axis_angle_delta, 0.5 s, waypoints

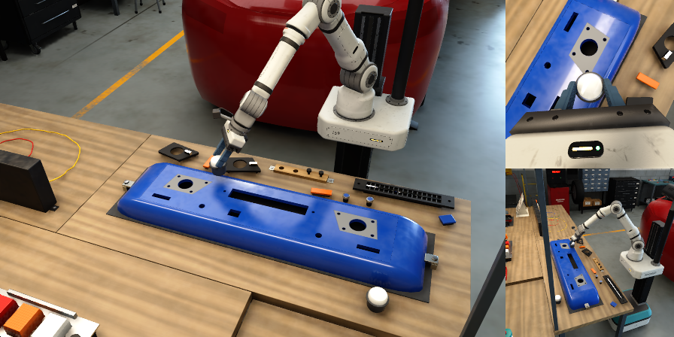R 601 -344 163, 30 -46 -84, -84 -54 0, 49. Base. Camera 1667 211 1060, -73 -30 -62, -36 93 -2

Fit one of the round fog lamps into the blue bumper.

position: 4.9 -8.4 -1.7; rotation: -0.05 -0.03 -1.00 3.6; gripper: 4.3
